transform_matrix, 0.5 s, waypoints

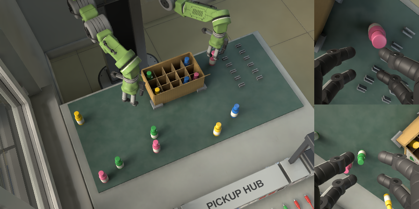R 583 -133 307, 0 -1 -100, -69 73 0, 31, tips 19 -23 146, 18 23 147, -18 23 147, -18 -23 147. L 430 349 141, 3 1 -100, -51 86 -1, 30, tips 18 23 146, 18 -23 146, -18 -23 147, -18 23 147. Base. Camera 1333 -285 1647, -45 15 -88, 39 92 -4
right matrix: -0.727 -0.687 0.001 0.583 -0.687 0.727 -0.005 -0.133 0.003 -0.005 -1.000 0.307; gripper: 0.031; thumb: 0.019 -0.023 0.146; index: 0.018 0.023 0.147; middle: -0.018 0.023 0.147; ring: -0.018 -0.023 0.147
left matrix: -0.860 -0.509 0.030 0.430 -0.509 0.860 0.011 0.349 -0.032 -0.006 -0.999 0.141; gripper: 0.030; thumb: 0.018 0.023 0.146; index: 0.018 -0.023 0.146; middle: -0.018 -0.023 0.147; ring: -0.018 0.023 0.147
base: 0.000 0.000 0.000

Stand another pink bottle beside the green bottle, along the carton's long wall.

right matrix: -0.727 -0.687 0.001 0.583 -0.687 0.727 -0.006 -0.133 0.003 -0.005 -1.000 0.307; index: 0.018 0.023 0.146; middle: -0.018 0.022 0.147; ring: -0.018 -0.022 0.147
left matrix: -0.867 -0.497 0.003 0.415 -0.497 0.867 -0.001 0.362 -0.002 -0.002 -1.000 0.140; index: 0.018 -0.022 0.146
